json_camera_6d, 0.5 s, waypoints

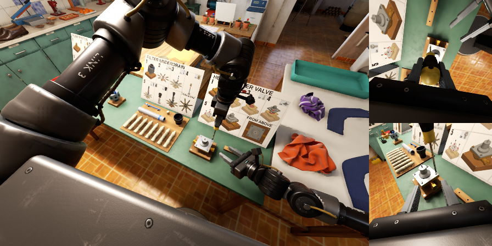R 189 132 625, -50 -33 80, 83 -43 34, 46. L 148 -12 601, 0 62 79, -42 71 -56, 33. Base. Camera 706, 0 -62 -79
{"right": {"position": [0.189, 0.132, 0.625], "rotation": [-0.233, -0.838, -0.493, 0.834, -0.433, 0.342], "gripper": 0.046}, "left": {"position": [0.148, -0.012, 0.601], "rotation": [0.907, 0.330, -0.263, -0.422, 0.713, -0.560], "gripper": 0.033}, "base": [0.000, 0.000, 0.000]}

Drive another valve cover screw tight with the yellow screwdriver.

{"right": {"position": [0.189, 0.132, 0.625], "rotation": [-0.233, -0.838, -0.494, 0.834, -0.433, 0.342], "gripper": 0.046}, "left": {"position": [0.147, -0.013, 0.603], "rotation": [0.716, -0.552, 0.427, 0.698, 0.563, -0.444], "gripper": 0.000}, "base": [0.000, 0.000, 0.000]}
